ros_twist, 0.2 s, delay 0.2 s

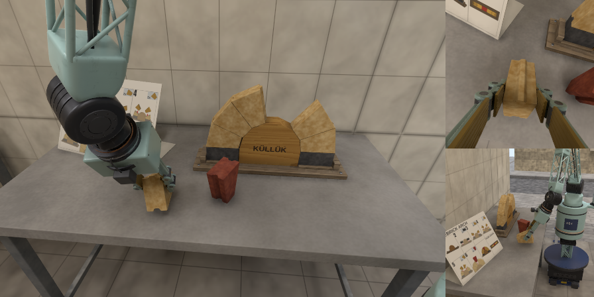R 655 -338 82, -3 -50 -87, -99 -10 9, 54. Camera 432 148 514, 8 -84 -53, -100 -9 0

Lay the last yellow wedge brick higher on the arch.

twist: {linear: {x: -0.136, y: -0.059, z: 0.155}, angular: {x: 0.29, y: 0.40, z: 0.45}}
gripper: {position: 0.041}
